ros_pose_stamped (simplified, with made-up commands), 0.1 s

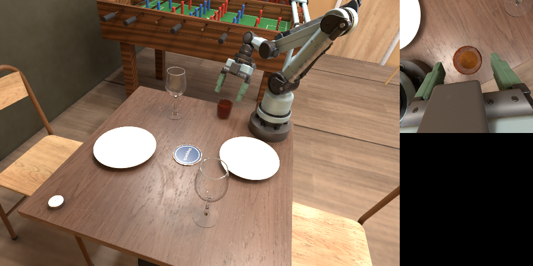R 182 -29 101, 17 47 -87, 94 -34 0, 86. Camera 84 835 614, 17 -75 -64, -96 -28 8
pose: {position: {x: 0.1820, y: -0.0288, z: 0.1010}, orientation: {x: -0.790, y: -0.556, z: -0.213, w: 0.147}}
gripper: {position: 0.0860}

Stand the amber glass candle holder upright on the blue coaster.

pose: {position: {x: 0.1845, y: -0.0253, z: 0.0810}, orientation: {x: -0.790, y: -0.555, z: -0.212, w: 0.147}}
